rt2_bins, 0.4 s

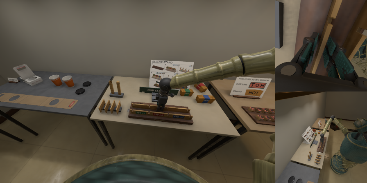R 618 -128 861, 0 0 -100, -100 3 0, 24. Base. Camera 134 7 1444, 75 7 -66, 9 -100 0

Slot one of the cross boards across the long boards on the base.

0 128 128 139 128 128 128 201 128 128 128
